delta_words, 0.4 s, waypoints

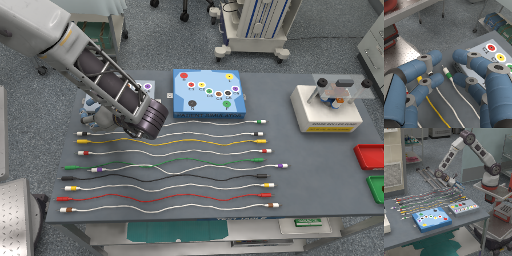R -242 648 467, -72 54 45, 46 -12 88, 13, tips 18 -15 146, 18 14 147, -18 14 147, -18 -14 147. Base. Camera 767, 6 84 55, 100 -8 0

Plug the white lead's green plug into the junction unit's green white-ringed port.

R left 18 down 93 away 27 tipnear 2 cw 1 tipleft 13 open 1t500500501i500501500m500500500r500500500
